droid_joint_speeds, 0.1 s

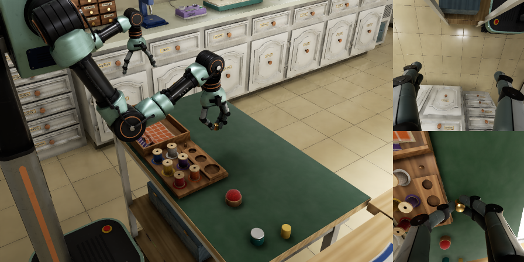R joints 15 10 100 10 -110 9, 503 -289 128, 9 -1 -100, 99 -13 9, 7, tips 0 -13 145, 12 10 147, -12 13 146. L joints 18 17 91 17 -109 0, 505 338 114, 0 0 -100, -100 0 0, 126, tips 0 75 145, 12 -74 147, -12 -74 146. Torso joints 824. Base. Camera -117 -1169 827, 44 71 -56, 84 -54 -2

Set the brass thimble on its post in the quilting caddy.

[-0.31, -0.34, 0.35, -0.34, -0.03, -0.20, 1.00, 0.000, 0.000, 0.000, 0.000, 0.000, 0.000, 0.000, 0.000, 0.000, 0.00, 0.00, -0.01, -0.01, 0.00, 0.00, 0.00, 0.000, 0.000, 0.000, 0.000, 0.000, 0.000, 0.000, 0.000, 0.000, 0.000, 0.000, 0.000, 0.00]
